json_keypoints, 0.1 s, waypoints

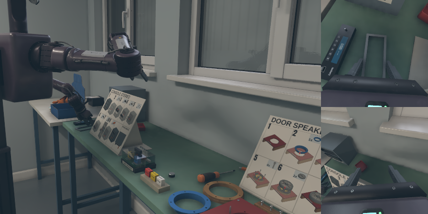R 556 -238 353, 78 8 -62, 10 -99 0, 80. L 562 175 18, 52 -6 -85, -12 -99 0, 67. Base. Camera -536 -1191 498, 79 58 -20, 60 -80 2
{"right": {"points": [463.0, -247.9, 427.9, 551.2, -188.3, 353.1, 561.6, -288.2, 353.3]}, "left": {"points": [499.2, 182.8, 120.0, 557.0, 132.0, 18.2, 567.3, 218.4, 18.0]}, "base": [0.0, 0.0, 0.000]}

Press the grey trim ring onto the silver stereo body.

{"right": {"points": [463.1, -248.9, 428.2, 550.6, -188.3, 353.6, 561.8, -287.8, 353.1]}, "left": {"points": [499.7, 183.2, 120.3, 557.7, 136.8, 18.5, 567.6, 213.7, 18.5]}, "base": [0.0, -0.3, 0.000]}
